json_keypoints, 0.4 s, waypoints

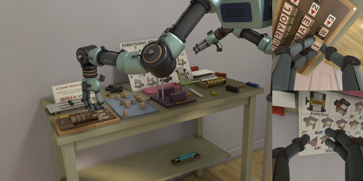R 454 -242 205, 82 -1 -58, 2 100 1, 29, tips 0 -24 146, 12 22 147, -12 22 147. L 487 495 71, 8 -1 -100, -98 -16 -7, 5, tips 0 12 145, 12 -14 147, -12 -6 144. Base. Camera -429 1104 479, 69 -65 -30, -70 -71 -7
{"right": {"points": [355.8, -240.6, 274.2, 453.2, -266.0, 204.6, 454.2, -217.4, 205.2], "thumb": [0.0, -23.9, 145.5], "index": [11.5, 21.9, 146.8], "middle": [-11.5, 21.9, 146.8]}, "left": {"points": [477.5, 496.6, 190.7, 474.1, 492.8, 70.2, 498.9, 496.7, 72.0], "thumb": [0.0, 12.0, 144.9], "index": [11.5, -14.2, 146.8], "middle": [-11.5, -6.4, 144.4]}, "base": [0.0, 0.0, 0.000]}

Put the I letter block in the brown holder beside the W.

{"right": {"points": [356.1, -240.8, 274.4, 453.3, -266.2, 204.4, 454.3, -217.2, 205.1], "thumb": [0.0, -23.7, 145.8], "index": [11.5, 22.2, 146.9], "middle": [-11.5, 22.2, 146.9]}, "left": {"points": [478.2, 496.4, 186.7, 475.4, 490.8, 66.4, 495.2, 493.7, 67.5], "thumb": [0.0, 5.7, 141.9], "index": [11.5, -5.4, 144.0], "middle": [-11.5, -6.6, 143.8]}, "base": [-0.2, 0.1, 0.000]}
